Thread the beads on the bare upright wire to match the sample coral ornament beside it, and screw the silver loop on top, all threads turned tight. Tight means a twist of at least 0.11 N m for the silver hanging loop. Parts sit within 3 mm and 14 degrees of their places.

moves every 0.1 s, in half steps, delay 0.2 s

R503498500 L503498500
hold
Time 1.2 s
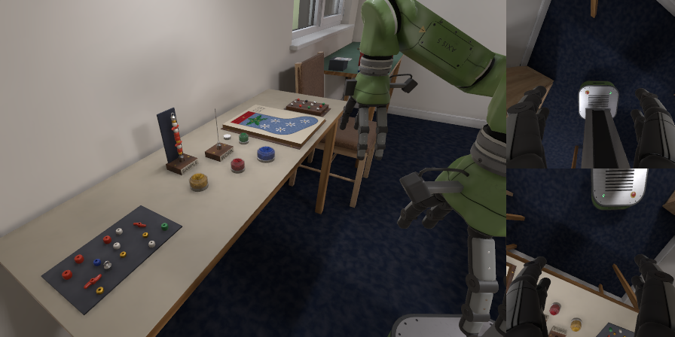C533 R561570390500600500497500400126t518426647i518574647m482574647r482426647e633535379 L560570304500600500502500600126t518574647i518426647m482426647r482574647e629534283

hold
L501500498
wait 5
L500498497500498500500t500499500i500501500m500501500r500499500
L493498484500492500500t500494500i500506500m500506500r500494500
L483498467500484500500t500488500i500512500m500512500r500488500
L470496448500480500500t500489500i500511500m500511500r500488500
L459494434500480500500t500491500i500511500m500511500r500489500
L451494422499480502500t500494500i500511500m500511500r500489500
R501500498 L445494414499480502500t500495500i500511500m500511500r500489500
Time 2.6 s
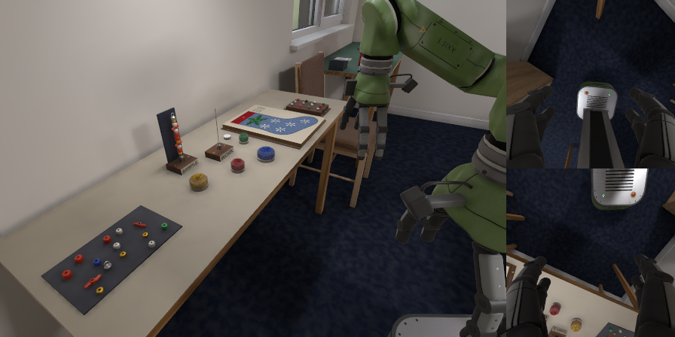C533 R561570390500600500497500400126t518426647i518574647m482574647r482426647e633535379 L555569296501600500491500600107t518562647i518438647m482438647r482561647e625533282

L443494409499480502500t500495500i500511500m500511500r500489500
L445492408499482502500t500493500i500511497m500511497r500489497
Re497502500 L445492408499482502500t500492500i500511493m500511493r500489493e451474468
L445492408500480503500t500492500i500512487m500512487r500488487
L452494406500480503500t500491497i500512487m500512487r500488487
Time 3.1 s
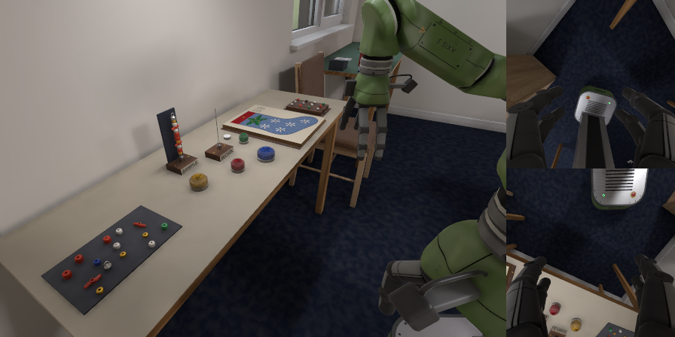C533 R561570390500600500497500400126t518426647i518574647m482574647r482426647e633535379 L540568274501600500474500597080t518552647i518456645m482456645r482544645e611529275

L460494402499480502500t500491493i500511491m500511491r500489491
L475492397499480502500t500491490i500511496m500511496r500490496
L490490394499480502500t500489487i500509498m500509498r500491498
L510490396499480502500t500489490i500506499m500506499r500494499
L527490397499480502500t500491495i500505500m500505500r500495500
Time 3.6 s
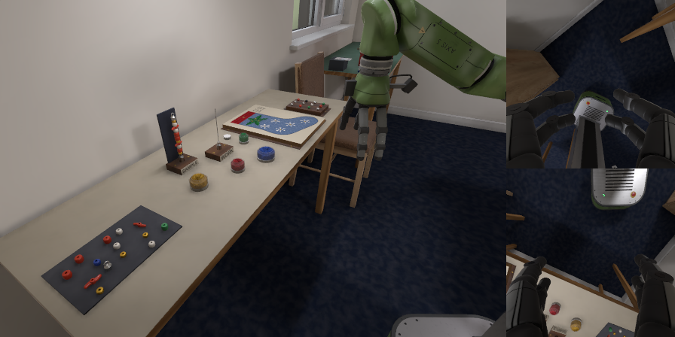C533 R561570390500600500497500400126t518426647i518574647m482574647r482426647e633535379 L530567248501600501457500590047t518537638i518474631m482474631r482526631e601525264

L546490403499480502500t500494498
L558490410499480502500t500495499
L564492416499480502500t500495500
L566492417497482500500t500496500i500502499m500502499r500498499
L561492423498480499500t500493498i500509496m500509496r500491496
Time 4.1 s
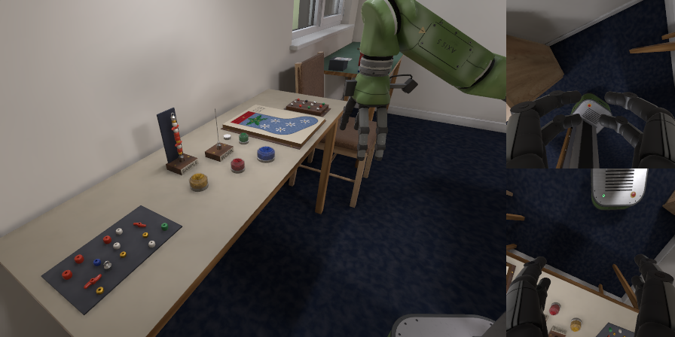C533 R561570390500600500497500400126t518426647i518574647m482574647r482426647e633535379 L538565225500600501443499582029t518525630i518480631m482480631r482520631e605524255

L553492432498480499500t500499499i500501499m500501499r500498499
L543494447500480500500t500499501i500498501m500498501r500502501
L532496462500482500500
L518496482498488499500t500500501
L507498495498496499500
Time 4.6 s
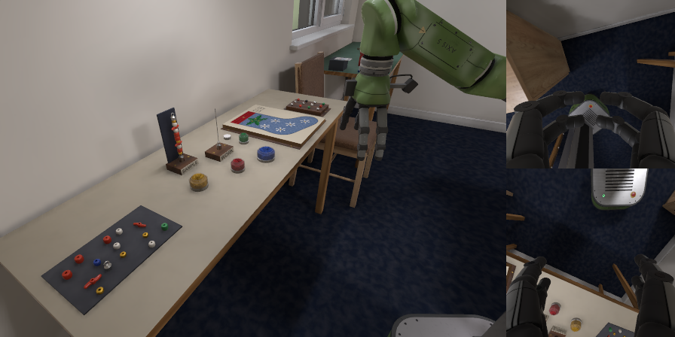C533 R561570390500600500497500400126t518426647i518574647m482574647r482426647e632535379 L553563205499600501428499569021t518520630i518482630m482482630r482517630e613523248

L502498501
hold
hold
hold
L503496503
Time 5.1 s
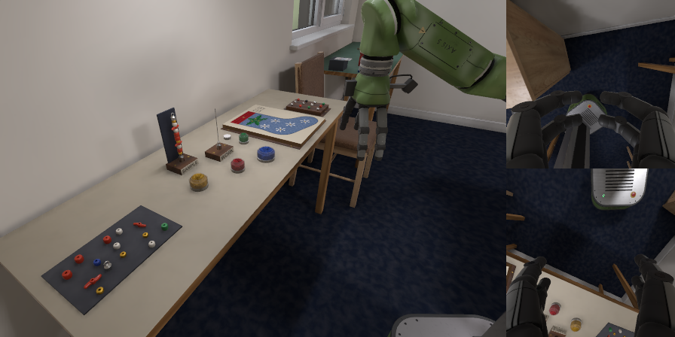C533 R561570390500600500497500400126t518426647i518574647m482574647r482426647e632535379 L554563203500600500425500567022t518519631i518481630m482481630r482519630e613523247

L505496504
hold
hold
hold
B502500498
B506500494
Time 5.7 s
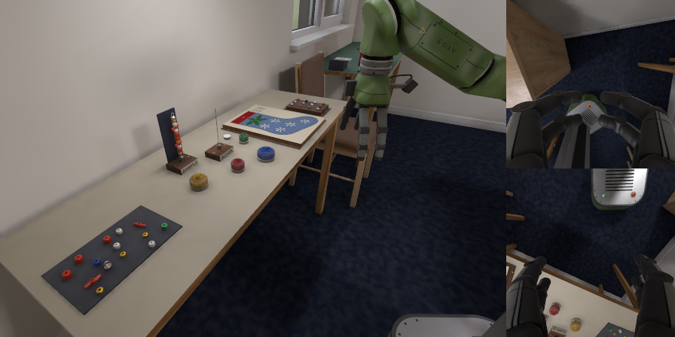C533 R561570390500600500497500400126t518426647i518574647m482574647r482426647e632535379 L554563203500600500426500567022t518519631i518481630m482481630r482519630e613523248

L502498501 B513499486
B521498478
B529498471
B535497465
B541496458
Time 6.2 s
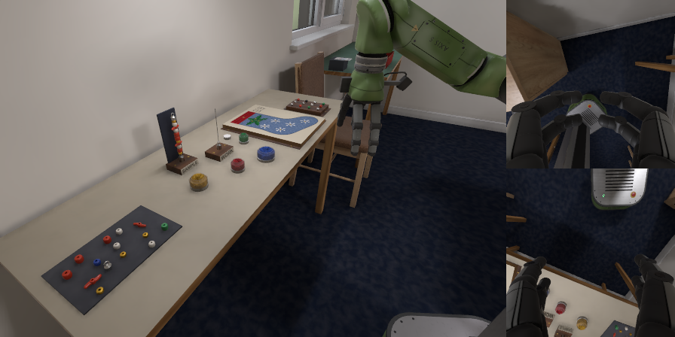C533 R559569395500600500493500400126t518426647i518574647m482574647r482426647e629535381 L543563209500600500429500570022t518519631i518481630m482481630r482519630e605523250

B545495453
B550495449
B553495445
B556494441
B558493439
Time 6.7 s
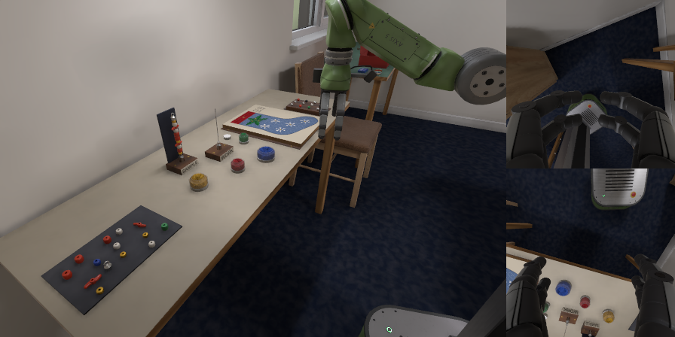C533 R548570420500600500475500403126t518426647i518574647m482574647r482426647e614535393 L498563239500600500443500582022t518519631i518481630m482481630r482519630e565523269

B560493438
B560494439
B558494440
B557494441
B554494443
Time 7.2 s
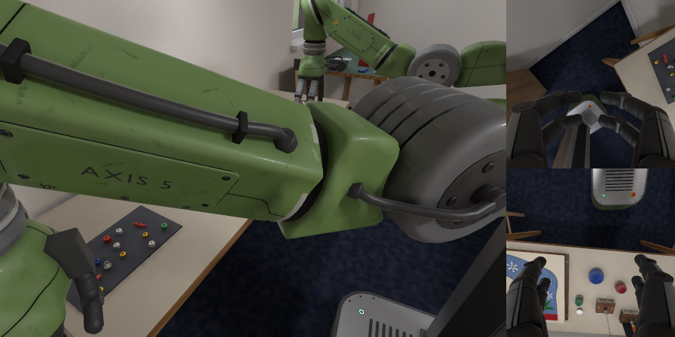C533 R541570451500600500454500411126t518426647i518574647m482574647r482426647e600535410 L452563286500600500462500593022t518519631i518481630m482481630r482519630e525523300

B551494447
B546495452
B541496458
B536497463
B529498470
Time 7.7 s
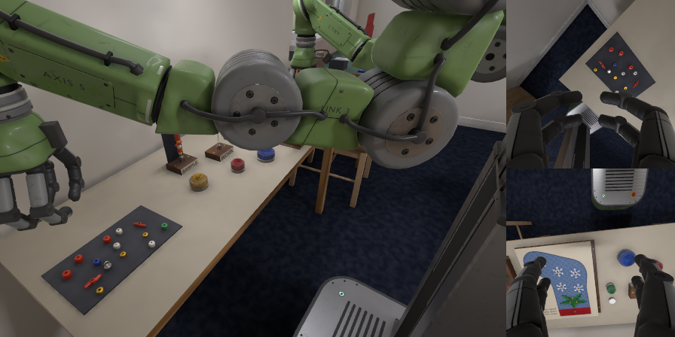C533 R541570476500600500439500420126t518426647i518574647m482574647r482426647e593535423 L426563328500600500479500598022t518519631i518481630m482481630r482519630e502523327

B522498477
B515499484
B508499492
hold
hold
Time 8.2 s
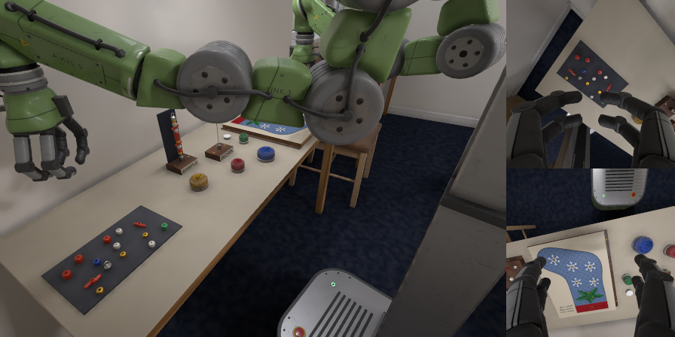C533 R542570489500600500432500426126t518426647i518574647m482574647r482426647e589535433 L414563352500600500488500599022t518519631i518481630m482481630r482519630e488523347

hold
hold
hold
hold
hold
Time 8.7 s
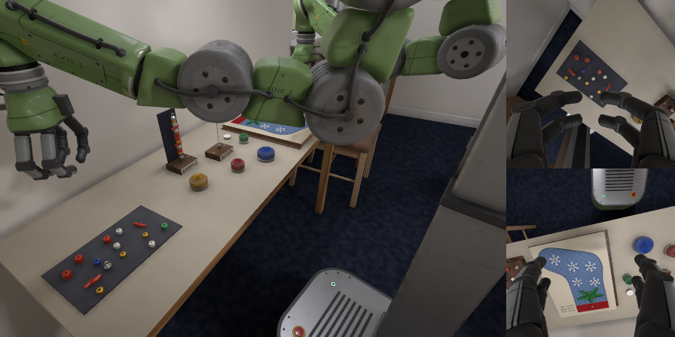C533 R543570488500600500433500426126t518426647i518574647m482574647r482426647e589535433 L415563352500600500487500599022t518519631i518481630m482481630r482519630e488523347

hold
L506500500
L510510503
L519524508e519514503
L528540513e530524505
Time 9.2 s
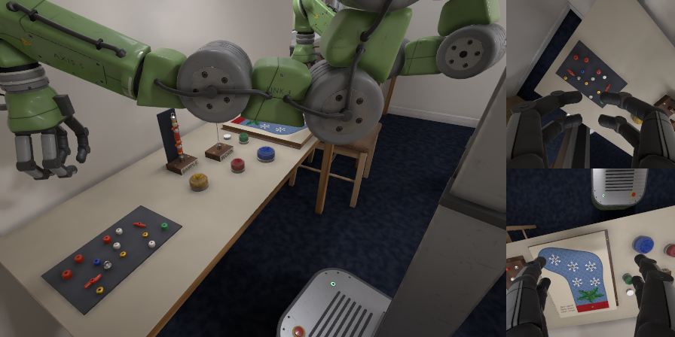C533 R543570488500600500433500426126t518426647i518574647m482574647r482426647e589535433 L415564352500600500487500599022t518519631i518481630m482481630r482519630e489524347

L537552518
L546566523
L552574526
L554578526
L553580524
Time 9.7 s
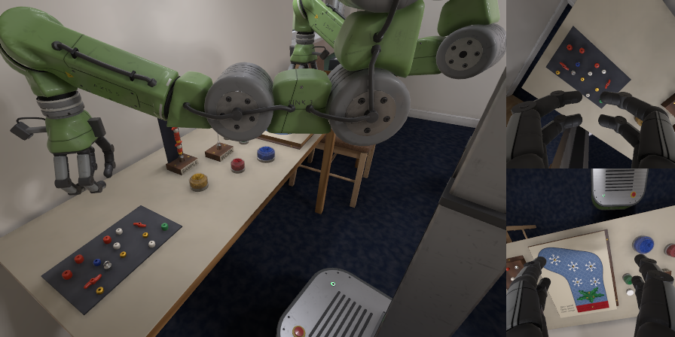C533 R543570488500600500433500426126t518426647i518574647m482574647r482426647e589535433 L423576356500600500487500599022t518519631i518481630m482481630r482519630e496531348

L550584524
L544584522
L535584517
L525584511
L513572506
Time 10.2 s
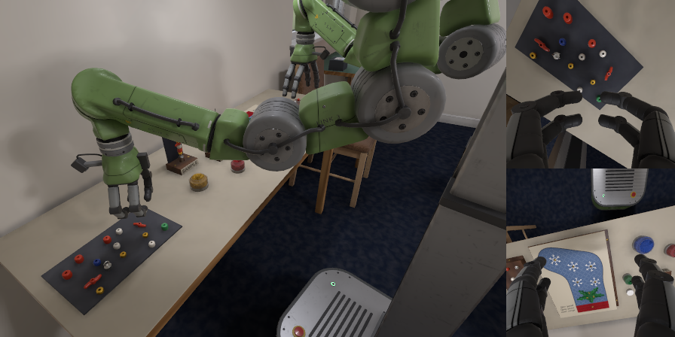C533 R543570488500600500433500426126t518426647i518574647m482574647r482426647e589535433 L436598363500600500487500599022t518519631i518481630m482481630r482519630e510545349

L506556502
L503536500
L503522500
hold
hold
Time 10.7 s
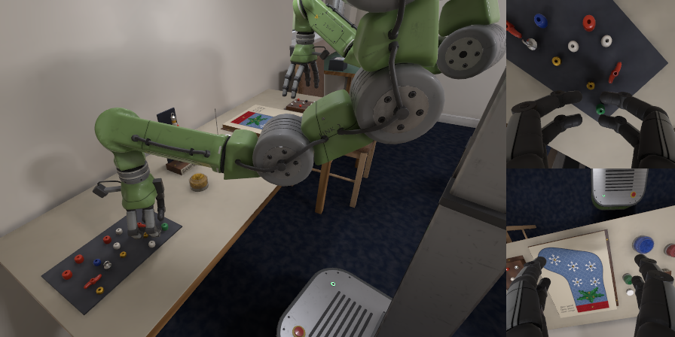C533 R543570488500600500433500426126t518426647i518574647m482574647r482426647e589535433 L438614364500600500487500599022t518519631i518481630m482481630r482519630e513553348

L501498498
hold
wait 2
L498494499
L496488499
L496488499
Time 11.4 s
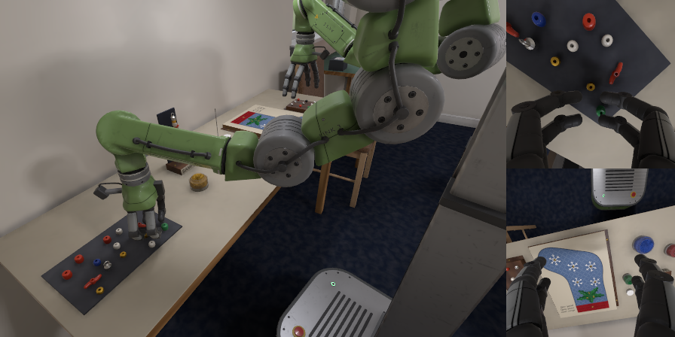C533 R543570488500600500433500426126t518426647i518574647m482574647r482426647e589535433 L438614364500600500487500599022t518519631i518481630m482481630r482519630e513553348

L498492499
hold
hold
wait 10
L495498488502498501500
L488498474502496501500
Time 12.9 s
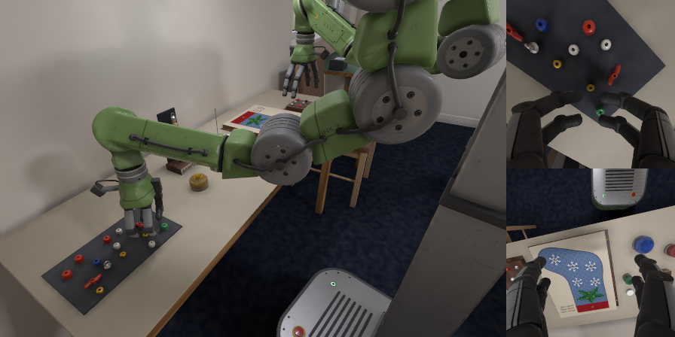C533 R543570488500600500433500426126t518426647i518574647m482574647r482426647e589535433 L437613364500600500487500599022t518519631i518481630m482481630r482519630e513552349

L480496459500494500500
L475494452500492500500
L473492451500492500500
L478494458499494502500
L485496471
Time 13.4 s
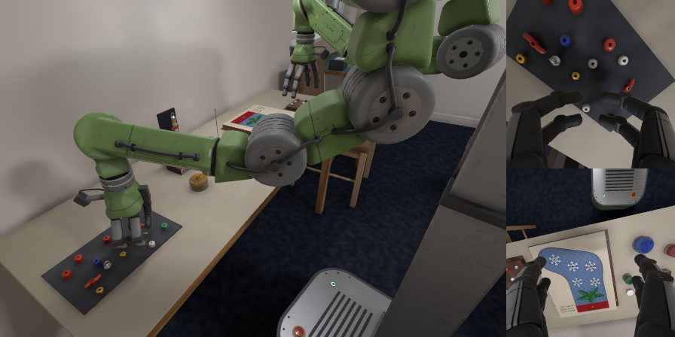C533 R543570488500600500433500426126t518426647i518574647m482574647r482426647e589535433 L431612354500600501482499598022t518519631i518481630m482481630r482519630e508551346

L492496482
L499498492500500500500
hold
hold
hold
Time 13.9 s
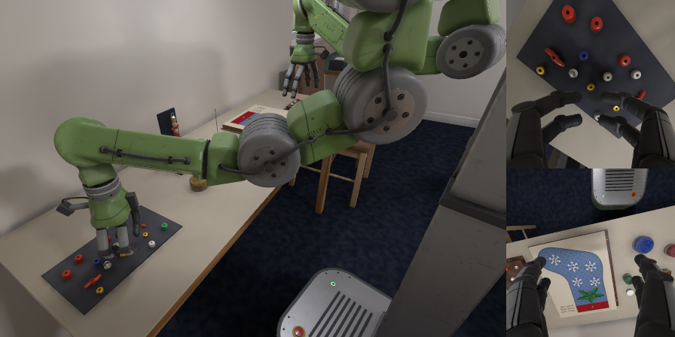C533 R543570488500600500433500426126t518426647i518574647m482574647r482426647e589535433 L429611350500600500481500598022t518519631i518481630m482481630r482519630e506551345

L500510500
L500524500
L503536500
L503542500
L501534498
L501518498
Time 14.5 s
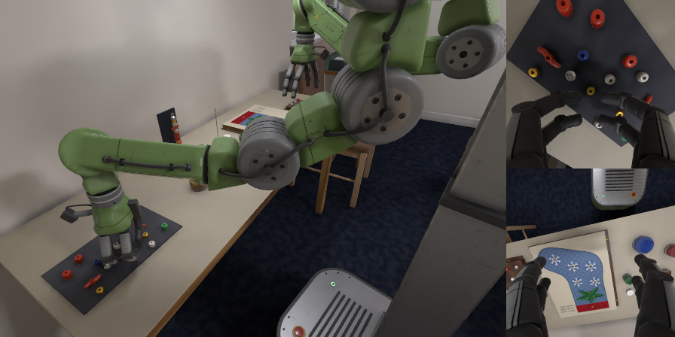C533 R543570488500600500433500426126t518426647i518574647m482574647r482426647e589535433 L429618350500600500481500598022t518519631i518481630m482481630r482519630e506553345

L501506498
hold
L503500500
Lm500499500
hold
hold
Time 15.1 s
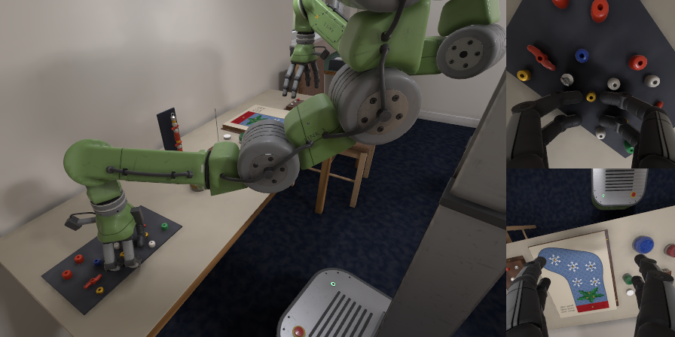C533 R543570488500600500433500426126t518426647i518574647m482574647r482426647e589535433 L429621350500600500481500598022t518519631i518481630m482481630r482519630e506554345

Lt500497500i500503500m500502500r500498500
Lt500495500i500505500m500505500r500495500
hold
Lt500496500i500505500m500505500r500495500
Lt500497500i500505500m500505500r500495500
Li500505500r500495500
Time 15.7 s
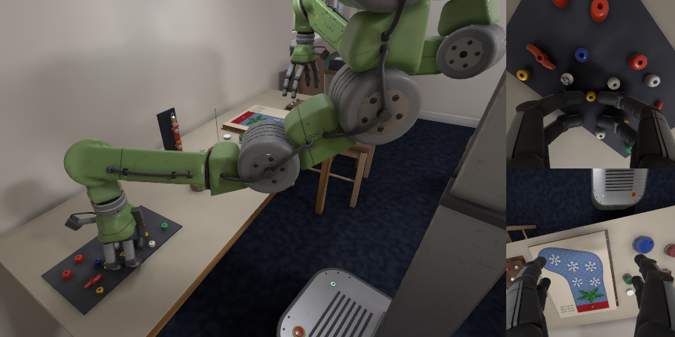C533 R543570488500600500433500426126t518426647i518574647m482574647r482426647e589535433 L429621350500600500481500598013t518515630i518485630m482485630r482515630e506554345

Lt500502500i500499500m500504500r500495500
Lm500505500r500495500
Lt500502500r500495500
Lm500505500r500495500
Lt500498499i500502499m500501499r500499499
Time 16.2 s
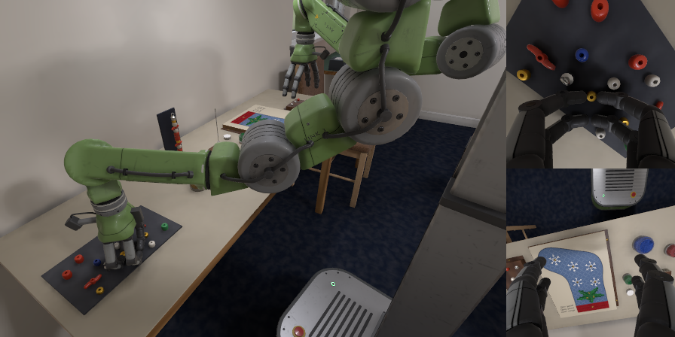C533 R543570488500600500433500426126t518426647i518574647m482574647r482426647e589535433 L429621350500600500481500598013t518515630i518487630m482492630r482507630e506554345

Lt500494498i500507497m500506497r500495497
Lt500491496i500512494m500510493r500490493
Lt500492496i500512494m500511493r500489493
Lt500492496i500512494m500511493r500489493
hold
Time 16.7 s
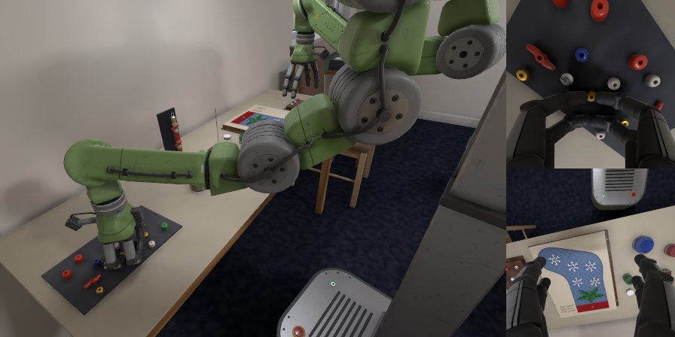C533 R543570488500600500433500426126t518426647i518574647m482574647r482426647e589535433 L429621350500600500481500598008t518512629i518489629m482494629r482505629e506554345

hold
L501480498
L503460500500498500500
L505436510500492500500
L513428522500486500500
L527432549500482500500
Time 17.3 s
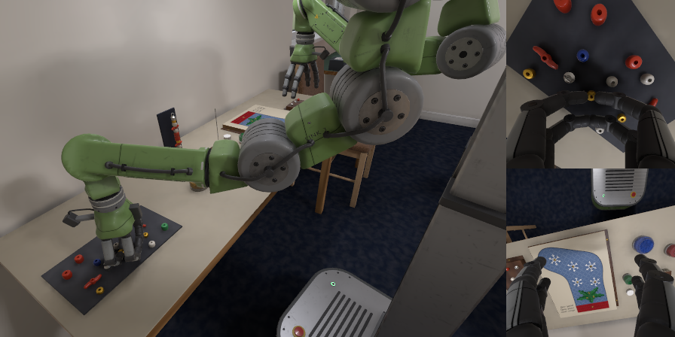C533 R542570488500600500433500426126t518426647i518574647m482574647r482426647e589535433 L429616350499600500480500598007t518512630i518489630m482494629r482505629e507552345

L540448576498482499500
L547460593500482497500
L549464597501482498500
L549466597501482498500
L549466597501480498500
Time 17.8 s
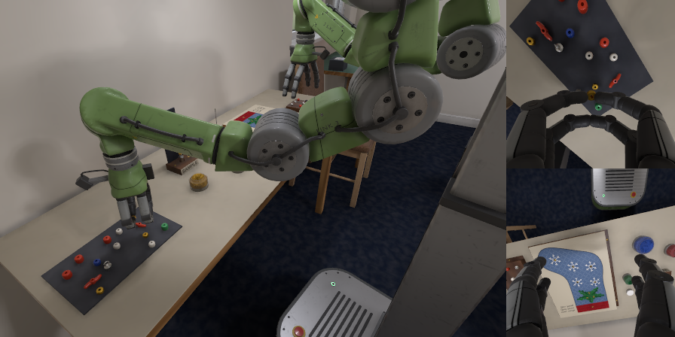C533 R543570488500600500433500426126t518426647i518574647m482574647r482426647e589535433 L437602367499600500465500594007t518512630i518489630m482494629r482505629e513550350

L549466597501480498500
L550468595501482498500
L550466595501482498500
L549464597500482500500
L549466597500482500500
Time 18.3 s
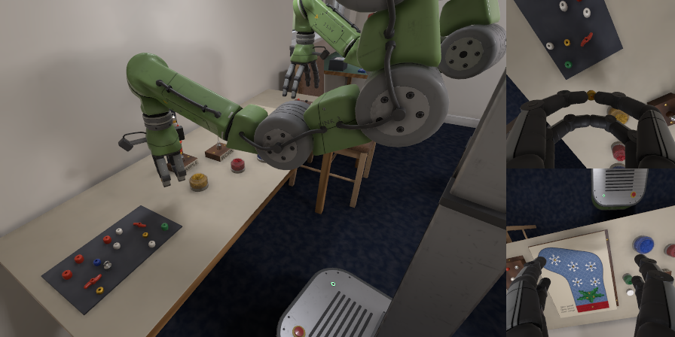C533 R543570488500600500433500426126t518426647i518574647m482574647r482426647e589535433 L449594389499600500451500587007t518512630i518489630m482494629r482505629e516548355

L547466596503482500500
L548464594503482500500
L547462593501482498500
L548460594501482498500
L547458593501482498500
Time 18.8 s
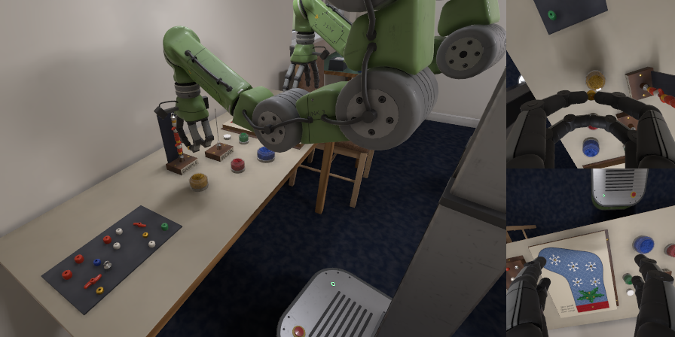C533 R543570488500600500433500426126t518426647i518574647m482574647r482426647e589535433 L462584417499600500436500577007t518512630i518489630m482494629r482505629e515544367

L548456591501482498500
L547454590503482500500
L545454589502482501500
L545456586502482501500
L540472576501482498500
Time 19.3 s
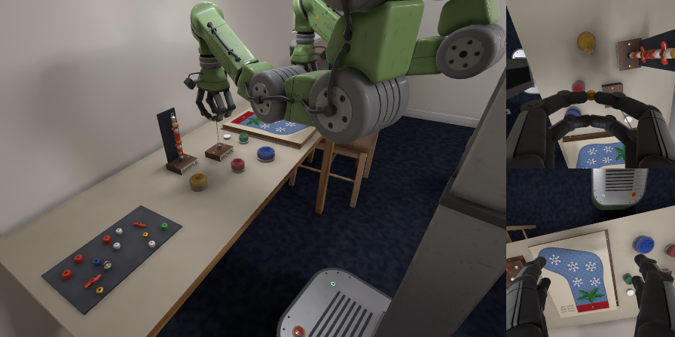C533 R543570488500600500433500426126t518426647i518574647m482574647r482426647e589535433 L474573442500600500424500565007t518512630i518489630m482494629r482505629e513536382

L532488561501482498500
L522502542
L513508522503496500500
L505506507
L503502500
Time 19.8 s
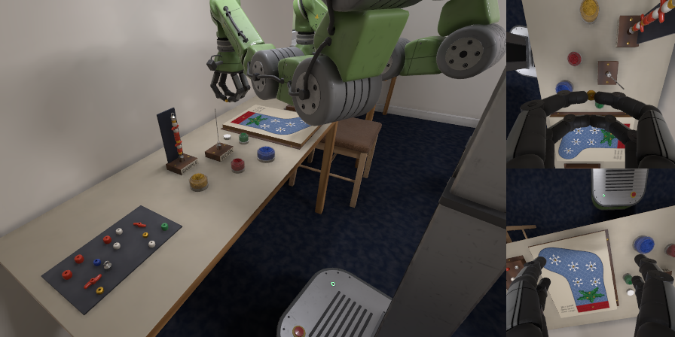C533 R543570489500600500433500426126t518426647i518574647m482574647r482426647e589535433 L482569458500600499416500554007t518512630i518489630m482494629r482505629e513533393

hold
hold
hold
hold
L498500496
L497500495
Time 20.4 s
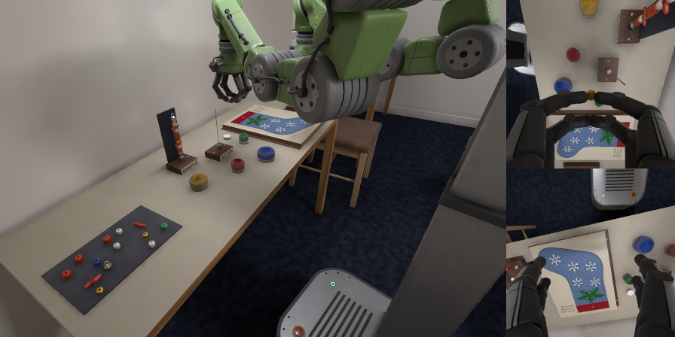C533 R543570489500600500433500426126t518426647i518574647m482574647r482426647e589535433 L483570459500600500416500554007t518512630i518489630m482494629r482505629e513534393

hold
hold
Lt500493496i500513492
hold
L496500499
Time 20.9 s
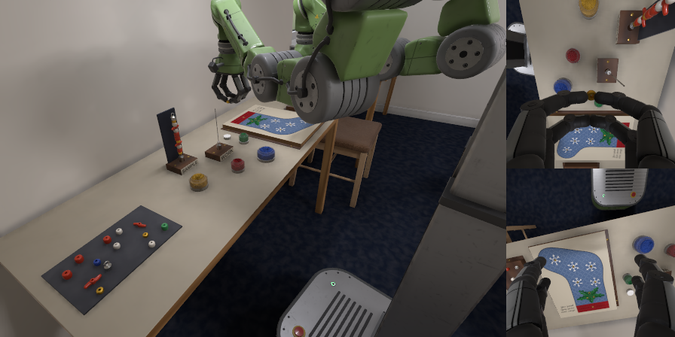C533 R543570488500600500433500426126t518426647i518574647m482574647r482426647e589535433 L482570459500600500416500554007t518512630i518489630m482494629r482505629e513534393

L488502505
L474506512e484492515
L459510520e477482520
L455514522e475482523
L459514523502500501500
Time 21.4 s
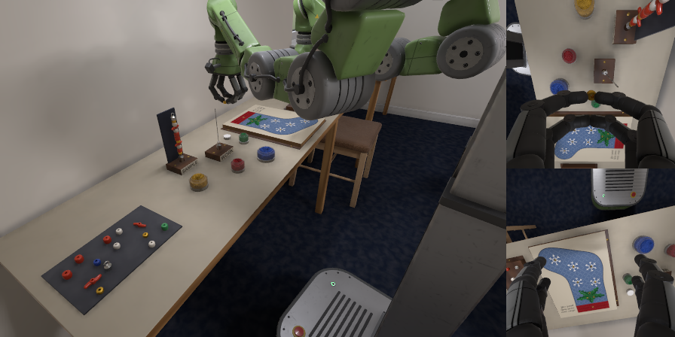C533 R543570488500600500433500426126t518426647i518574647m482574647r482426647e589535433 L477572462500600500416500554007t518512630i518489630m482494629r482505629e510532396

L470512517
L481506510
L490504502
hold
hold
